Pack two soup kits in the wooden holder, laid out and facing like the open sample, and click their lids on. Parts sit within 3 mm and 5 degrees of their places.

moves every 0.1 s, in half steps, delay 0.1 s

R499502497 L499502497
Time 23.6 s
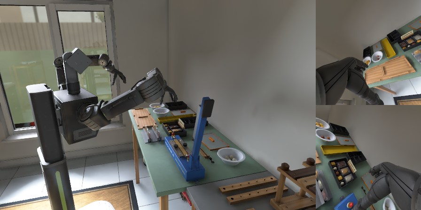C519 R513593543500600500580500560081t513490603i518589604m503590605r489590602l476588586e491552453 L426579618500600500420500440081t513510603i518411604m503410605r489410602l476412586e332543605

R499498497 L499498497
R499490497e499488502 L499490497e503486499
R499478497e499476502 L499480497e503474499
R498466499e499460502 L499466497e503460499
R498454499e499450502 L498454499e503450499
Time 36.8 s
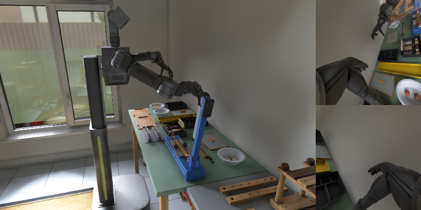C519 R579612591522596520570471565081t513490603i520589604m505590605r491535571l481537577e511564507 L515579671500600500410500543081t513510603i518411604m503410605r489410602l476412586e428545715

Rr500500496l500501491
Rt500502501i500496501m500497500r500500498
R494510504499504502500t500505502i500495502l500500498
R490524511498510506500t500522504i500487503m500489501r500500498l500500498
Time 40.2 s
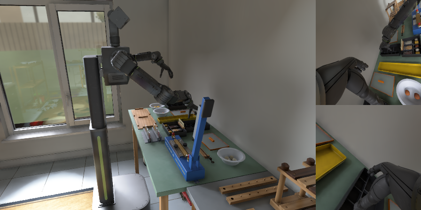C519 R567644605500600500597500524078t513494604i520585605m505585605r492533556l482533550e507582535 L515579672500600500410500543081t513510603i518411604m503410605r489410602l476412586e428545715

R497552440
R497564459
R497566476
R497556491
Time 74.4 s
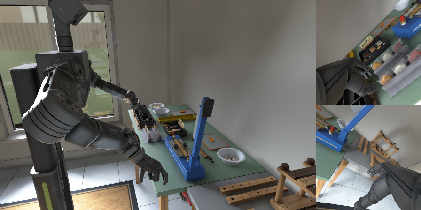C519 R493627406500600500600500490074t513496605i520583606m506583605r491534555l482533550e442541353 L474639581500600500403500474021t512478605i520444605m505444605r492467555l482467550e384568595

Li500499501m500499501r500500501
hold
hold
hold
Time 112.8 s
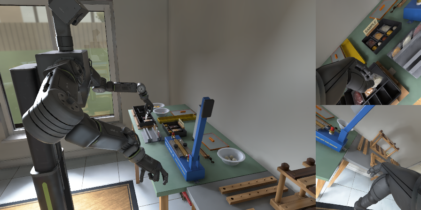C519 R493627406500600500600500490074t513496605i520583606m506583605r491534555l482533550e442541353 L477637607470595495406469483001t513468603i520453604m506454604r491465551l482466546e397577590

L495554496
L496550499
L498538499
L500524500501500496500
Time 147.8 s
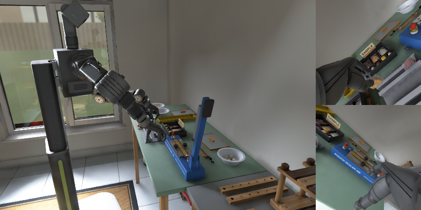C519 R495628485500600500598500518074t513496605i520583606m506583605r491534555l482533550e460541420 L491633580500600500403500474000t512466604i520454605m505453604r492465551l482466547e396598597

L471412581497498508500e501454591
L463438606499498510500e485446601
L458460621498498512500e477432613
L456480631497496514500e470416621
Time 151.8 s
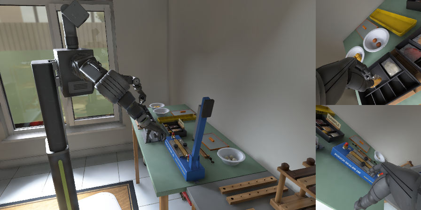C519 R495627485500600500598500518074t513496605i520583606m506583605r491534555l482533550e460541420 L460636674471595491410469468000t512466604i520454605m505453604r492465551l482466547e388570637

L496560499
L498550499
L500532500501500496500
L502516501502500494500
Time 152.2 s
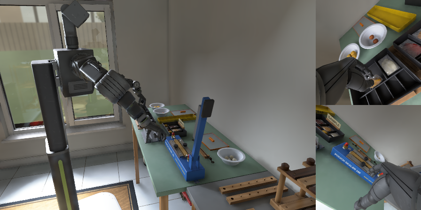C519 R495627485500600500598500518074t513496605i520583606m506583605r491534555l482533550e460541420 L459645674471595489410469470000t512466604i520454605m505453604r492465551l482466547e392572634

hold
L499504502501500496500
hold
hold
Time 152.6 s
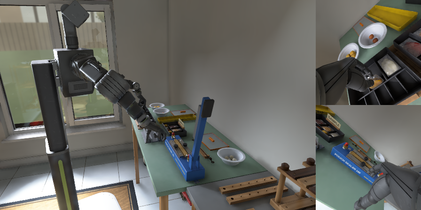C519 R494627485500600500598500518074t513496605i520583606m506583605r491534555l482533550e460541420 L459647674473596490409472469000t512466604i520454605m505453604r492465551l482466547e393573633

hold
L504502499503500491500
L510506501506500483500t501502500i500498500m500498500r500500501
L512510502506500475500t500507501i500493501m500494501r500500502l501501502
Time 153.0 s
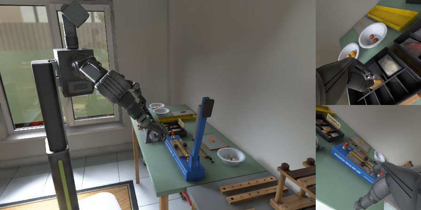C519 R495627485500600500598500518074t513496605i520583606m506583605r491534555l482533550e460541420 L460647675475596491409473469000t512466604i520454605m505453604r492465551l482466547e392573633

L513514504508500471500t500511501i500490500m500491501r499500503
L513514504508500471500t500510501i500491500l500501503
L509514503506500475500r500500502
L508510503504500480500
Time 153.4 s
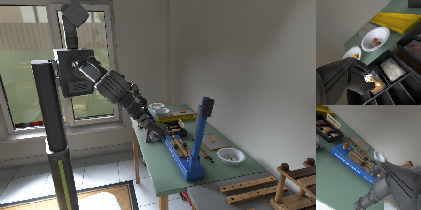C519 R494627485500600500598500518074t513496605i520583606m506583605r491534555l482533550e460541420 L462649675488599494406487469017t512475605i520446605m505445605r491466554l482467549e388576633

L504508501
L502504501503500492500r500501501
L500502500
L502498501
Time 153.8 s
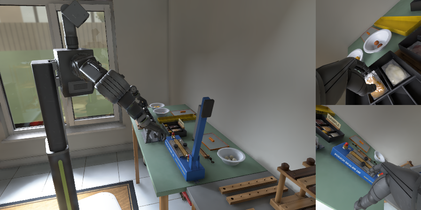C519 R495627485500600500598500518074t513496605i520583606m506583605r491534555l482533550e460541420 L464650675497600496405496468022t513478605i520443605m505444605r492466555l482467550e387578632

L501496503
L504492501
L504490501
L502480501
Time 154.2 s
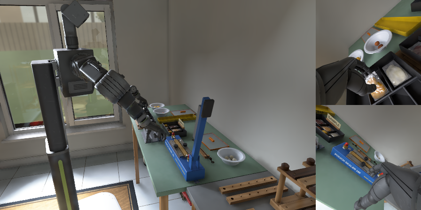C519 R495627485500600500598500518074t513496605i520583606m506583605r491534555l482533550e460541420 L464649676498600497405497468022t513478605i520443605m505444605r492467556l482467550e386578632

L497472501
L487462502503504499500
L473460504503508497500
L469466504506512496500
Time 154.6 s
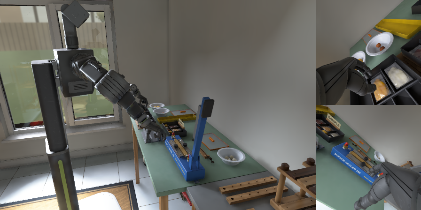C519 R495627485500600500598500518074t513496605i520583606m506583605r491534555l482533550e460541420 L465645676498600497405497469022t513478605i520443605m505444605r492467556l482467550e384577634

L471476505504510495500
L480488504503508497500
L489494503
hold
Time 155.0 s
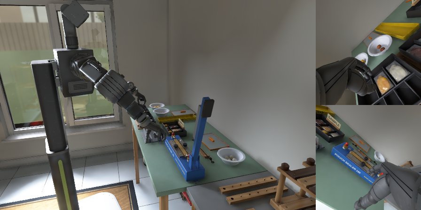C519 R494627485500600500598500518074t513496605i520583606m506583605r491534555l482533550e460541420 L460641677500600500403500474022t513478605i520443605m505444605r492467556l482467550e376576636

hold
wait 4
L497502501
hold
hold
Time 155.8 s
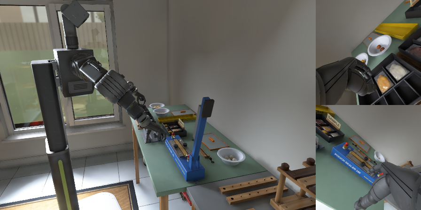C519 R495627485500600500598500518074t513496605i520583606m506583605r491534555l482533550e460541420 L460640677500600500403500475022t513478605i520443605m505444605r492467556l482467550e376576637

hold
hold
L498502499
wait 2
L503502486t500499500i500501500m500501500
L509500467
L517500442
L523498419
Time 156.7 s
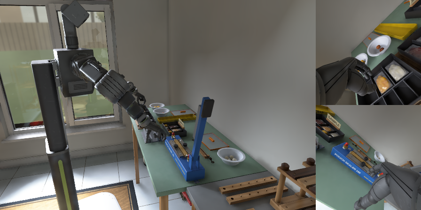C519 R495627486500600500598500518074t513496605i520583606m506583605r491534555l482533550e460541420 L460641675500600500403500475021t513477605i520444605m505444605r492467556l482467550e375576636

L530500396
L536500379
L539500370e502522482
L540498366
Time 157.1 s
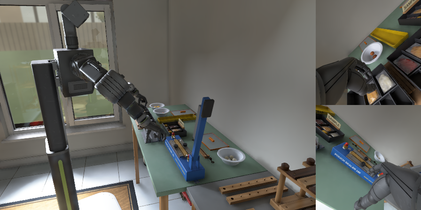C519 R494627485500600500598500518074t513496605i520583606m506583605r491534555l482533550e460541420 L465640661500600500403500475020t513477605i520444605m505445605r492467556l482467550e373579635

L540498366
L540500366
L540498366
L540500366
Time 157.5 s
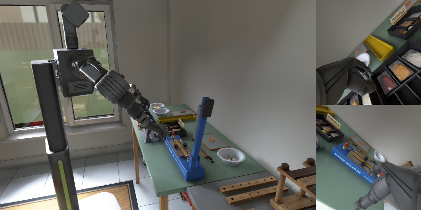C519 R495627485500600500598500518074t513496605i520583606m506583605r491534555l482533550e460541420 L472640639500600501403500475020t513477605i520444605m505445605r492467556l482467550e375584630

L540498366
L540498366
L540498366
L540500366e555526442
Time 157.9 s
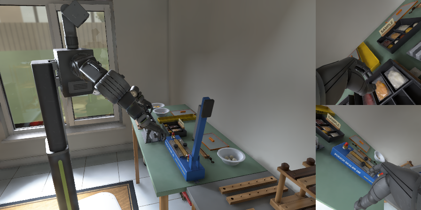C519 R495627485500600500598500518074t513496605i520583606m506583605r491534555l482533550e460541420 L478639618500600500403500475020t513477605i520444605m505445605r492467556l482467550e381590622

L540500366e557522437
L540498366e560518434
L540498366e560514427
L540498366
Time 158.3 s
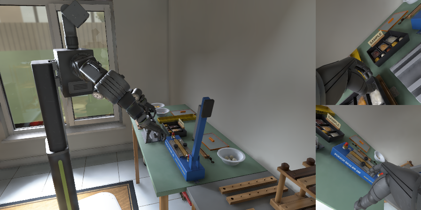C519 R495627485500600500598500518074t513496605i520583606m506583605r491534555l482533550e460541420 L485639596500600500403500475020t513477605i520444605m505445605r492467556l482467550e390594612

L540498368
L539498370
L533498380
L531498394
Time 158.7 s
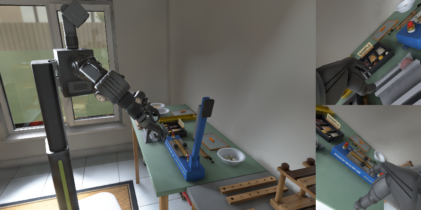C519 R495628485500600500598500518074t513496605i520583606m506583605r491534555l482533550e460541420 L492639575500600500403500475020t513477605i520444605m505445605r492467556l482467550e399596599

L523498419e544486456
L516500440e539480477
L507500466e527482496
hold
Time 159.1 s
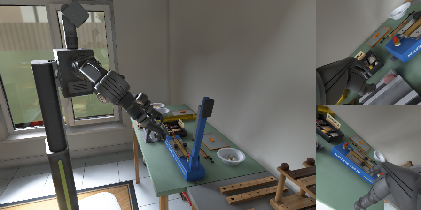C519 R495628485500600500598500518074t513496605i520583606m506583605r491534555l482533550e460541420 L497639560500600501403500475020t513477605i520444605m505445605r492467556l482467550e406595590

L499500496498500499500
hold
hold
hold
hold
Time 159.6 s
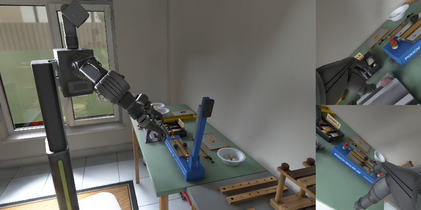C519 R495628485500600500598500518074t513496605i520583606m506583605r491534555l482533550e460541420 L497639558500600500403500475020t513477605i520444605m505445605r492467556l482467550e408593589

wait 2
L499508489e511492499
L501518479e520488498
L503534472e525484494
L503544472e527484490
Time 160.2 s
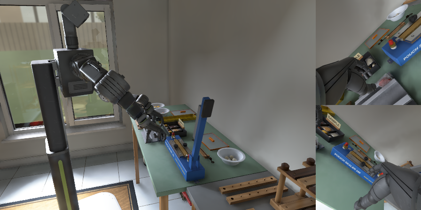C519 R495628485500600500598500518074t513496605i520583606m506583605r491534555l482533550e460541420 L498640556500600500403500475020t513477605i520444605m505445605r492467556l482467550e409593589

L502546482e522484492
L499538489e516488495
L499524497
hold
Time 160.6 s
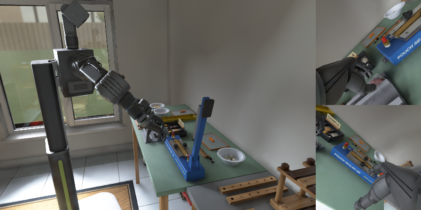C519 R495628485500600500598500518074t513496605i520583606m506583605r491534555l482533550e460541420 L498647553500600500403500475020t513477605i520444605m505445605r492467556l482467550e412591588

L497506501
hold
hold
Lt500496500i500502500m500503500
Lt500494500i500504500m500505500
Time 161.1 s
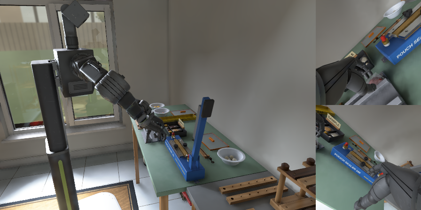C519 R495628485500600500598500518074t513496605i520583606m506583605r491534555l482533550e460541420 L498648553500600500403500475020t513477605i520444605m505445605r492467556l482467550e413590588

Li500504500m500505500
Lt500494500i500505500m500505500
Li500505500m500504500
Lt500498499i500501500m500501500
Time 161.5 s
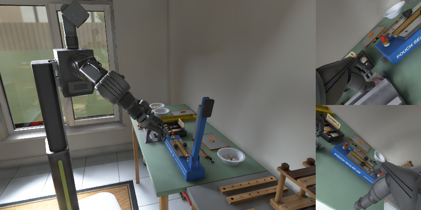C519 R495628485500600500598500518074t513496605i520583606m506583605r491534555l482533550e460541420 L498648553500600500403500475008t513470605i520449605m505451605r492467556l482467550e413590588

Lt500494498i500502499m500503499r500500498l501500499
Li500502499m500503499l501500498
Lr500500497
Ll500500498
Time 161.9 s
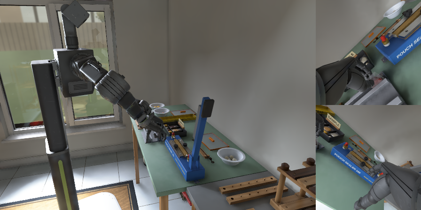C519 R495628485500600500598500518074t513496605i520583606m506583605r491534555l482533550e460541420 L498648553500600500403500475001t513466604i520452605m506453605r492467554l482467549e413590588

Lr500500498
Lr500499498l500499499
Ll500499499
L497492501
L497478501e513484519
L494456504e514478534
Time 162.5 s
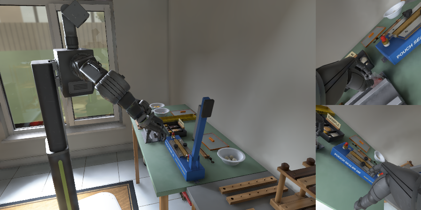C519 R495628485500600500598500518074t513496605i520583606m506583605r491534555l482533550e460541420 L498647553500600500403500475000t513465603i520452604m506454605r492466551l482466546e413590588

L487434513e511476548
L468432532499500504500
L443448563498502506500
L420470587497502509500
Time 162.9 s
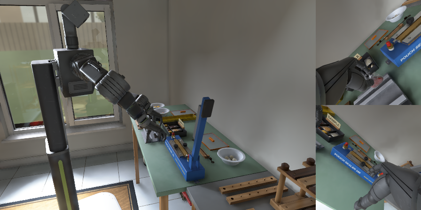C519 R495628485500600500598500518074t513496605i520583606m506583605r491534555l482533550e460541420 L496638555500600500403500475000t513465603i520453604m506454605r492466551l482466546e413588595

L406488604496504511500
L401494608496504511500e418494606
L399498608498504512500e415486604
L399498608498504512500e410478599
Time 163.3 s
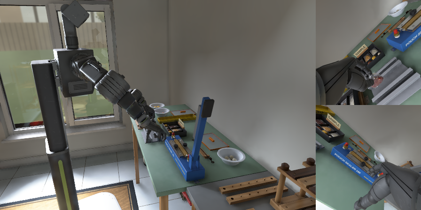C519 R495627485500600500598500518074t513496605i520583606m506583605r491534555l482533550e460541420 L482635571495600498403494477000t513465603i520453604m506454605r492466551l482466546e402588611

L399500608498504512500e406470593
L400498610496504511500
L400498610496504511500
L400498610496504511500
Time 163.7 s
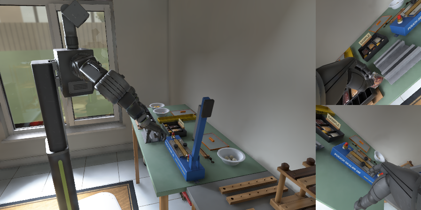C519 R495627485500600500598500518074t513496605i520583606m506583605r491534555l482533550e460541420 L466634588489599497403488479000t513465603i520453604m506454605r492466551l482466546e387585626

L401498608496504511500
L401500608496504511500
L401498608496504511500
L401500608496504511500
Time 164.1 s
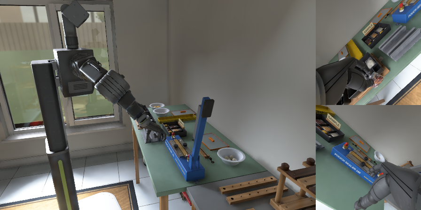C519 R495627485500600500598500518074t513496605i520583606m506583605r491534555l482533550e460541420 L450634605483598495403482481000t513465603i520453604m506454605r492466551l482466546e371577637

L401498608496504511500
L403498609496502511500
L401498606496502511500
L406498599498502512500
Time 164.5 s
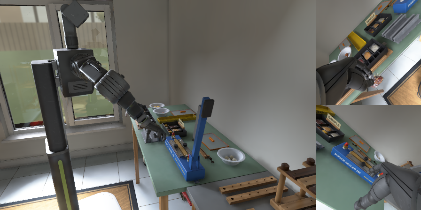C519 R494627485500600500598500518074t513496605i520583606m506583605r491534555l482533550e460541420 L435633622477597493404476484000t513465603i520453604m506454605r492466551l482466546e355566643

L415498592499504510500
L430498576497504508500
L447500558498502506500
L465500537
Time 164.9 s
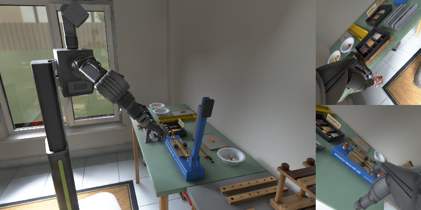C519 R494627486500600500598500518074t513496605i520583606m506583605r491534555l482533550e460541420 L421633637472596492405471486000t513465603i520453604m506454605r492466551l482466546e345555645

L481502519
hold
hold
hold
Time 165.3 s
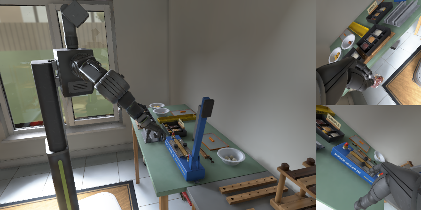C519 R494627486500600500598500518074t513496605i520583606m506583605r491534555l482533550e460541420 L418633640471595492406470486000t513465603i520453604m506454605r492466551l482466546e342552646

hold
hold
hold
L499500497
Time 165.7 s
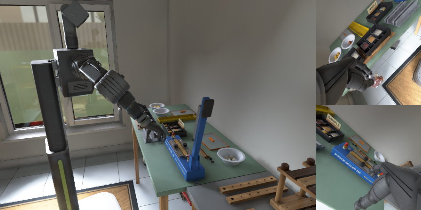C519 R494627486500600500598500518074t513496605i520583606m506583605r491534555l482533550e460541420 L418633640470595492406470486000t513465603i520453604m506454605r492466551l482466546e342552646

hold
hold
hold
hold
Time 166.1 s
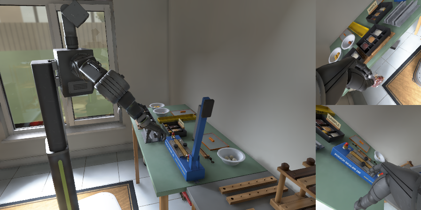C519 R494627486500600500598500518074t513496605i520583606m506583605r491534555l482533550e460541420 L418633640470595492406470486000t513465603i520453604m506454605r492466551l482466546e342552646

B506503500
B516507500
B528512499
B539516499
